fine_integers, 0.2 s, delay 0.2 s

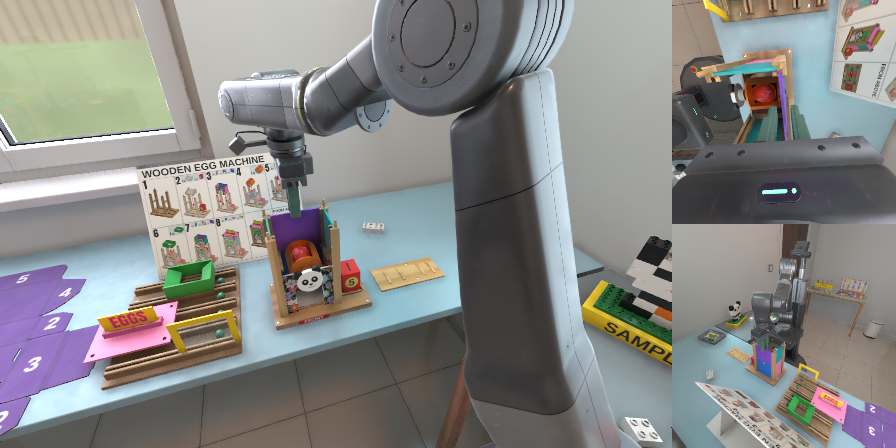R 579 176 987, 0 0 -100, 100 -1 0, 19. Base. Camera 21 242 1303, 81 -22 -54, -29 -96 -3
57934,17583,98722,-22294,-22101,50,1873,0,0,0

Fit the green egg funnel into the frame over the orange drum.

58521,22134,102537,-22299,-22114,23,1873,-18,20,1
